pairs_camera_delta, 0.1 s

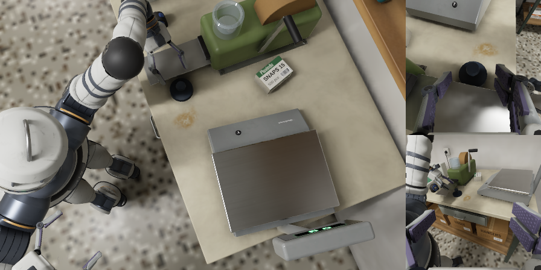R -284 227 806, 64 -60 48, 69 72 -2, 120. L -94 -197 1068, 40 72 57, -83 55 -11, 75. Camera 1958, 0 -20 -98

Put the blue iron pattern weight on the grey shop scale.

R: position x=+0 y=+0 z=+0 | L: position x=+10 y=+16 z=+14 rotation rx=+0.0 ry=+0.1 rz=+0.0 grip=-20
